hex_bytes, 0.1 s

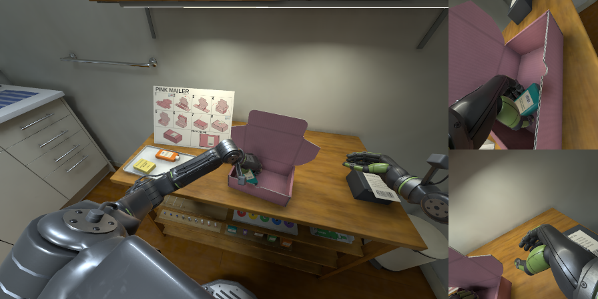R 423 390 365, -65 43 62, 69 0 72, 26, tips 15 26 125, 21 67 125, 4 67 125, -13 68 122, -28 70 109. L 105 554 435, -6 98 21, -96 0 -27, 48, tips 15 -13 125, 21 -76 125, 4 -76 125, -12 -76 122, -27 -73 109. Base. Head 30 43. Camera 1374, 0 68 73, 100 0 0

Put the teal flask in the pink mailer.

800800800800800800BB680080080080080080080080080080080080080080080080080080080080080073F8018228027FD7E68008007E68017FF7DB8008007DA800800800800800800
